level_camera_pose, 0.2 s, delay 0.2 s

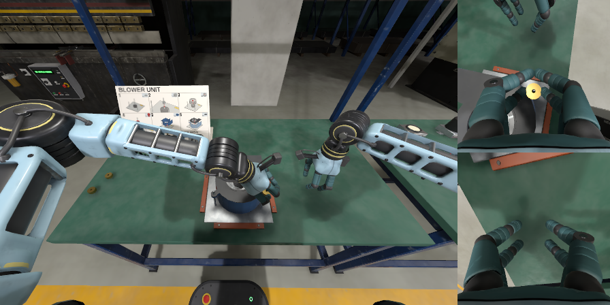R 288 441 294, 0 100 -1, 17 0 99, 35, tips 19 -25 131, 19 26 131, -19 27 131, -19 -26 131. L 126 407 243, 63 76 13, 20 0 -98, 0, tips 18 8 128, 19 -7 127, -19 -18 131, -19 18 131. Base. Head 0 46. Camera 550, 0 72 70, 100 0 0
R572610324500600499517500599035t500500500i500500500m500500500r500500500 L531602311563576513520500402000t500500500i500500500m500500500r500500500 B500500500 E500500

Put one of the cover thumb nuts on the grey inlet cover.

L532603311563576512519500402006t500506502i500493503m500505499r500495499 E501500
